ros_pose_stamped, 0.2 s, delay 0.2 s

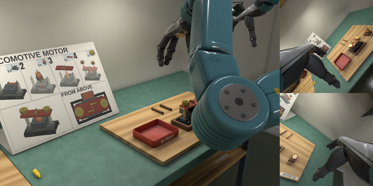R 551 -17 287, 0 0 -100, 100 0 0, 96, tips 15 -12 123, 21 106 124, 4 106 125. L 406 396 282, 0 0 -100, -100 0 0, 96, tips 15 12 123, 21 -106 124, 4 -106 125. Base. Camera -121 844 472, 79 -50 -36, -53 -85 1
right_pose: {position: {x: 0.5515, y: -0.0173, z: 0.2869}, orientation: {x: -0.707, y: -0.707, z: 0.000, w: 0.000}}
right_gripper: {position: 0.0960}
right_thumb: {thumb_x: 0.0150, thumb_y: -0.0120, thumb_z: 0.1231}
right_index: {index_x: 0.0212, index_y: 0.1056, index_z: 0.1243}
right_middle: {middle_x: 0.0040, middle_y: 0.1063, middle_z: 0.1253}
left_pose: {position: {x: 0.4065, y: 0.3958, z: 0.2820}, orientation: {x: 0.707, y: -0.707, z: 0.000, w: 0.000}}
left_gripper: {position: 0.0960}
left_thumb: {thumb_x: 0.0151, thumb_y: 0.0120, thumb_z: 0.1231}
left_index: {index_x: 0.0212, index_y: -0.1056, index_z: 0.1242}
left_middle: {middle_x: 0.0041, middle_y: -0.1062, middle_z: 0.1253}
base: {forward: 0.0000, left: 0.0000, turn_left: 0.000}

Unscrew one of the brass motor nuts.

base: {forward: 0.0039, left: 0.0016, turn_left: 0.024}
